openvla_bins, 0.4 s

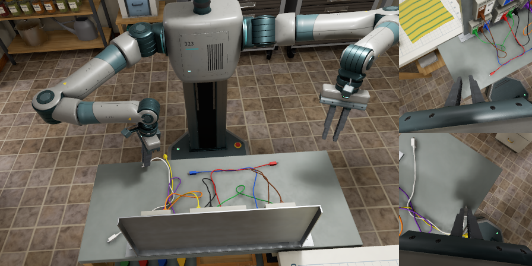R -210 112 1173, -16 72 68, -47 -66 59, 11. L 428 9 976, -5 84 55, -95 -20 23, 22. Base. Camera 1002, -5 -64 -77

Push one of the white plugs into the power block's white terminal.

193 114 125 128 121 118 0 128 128 128 128 128 128 43 128 128 128
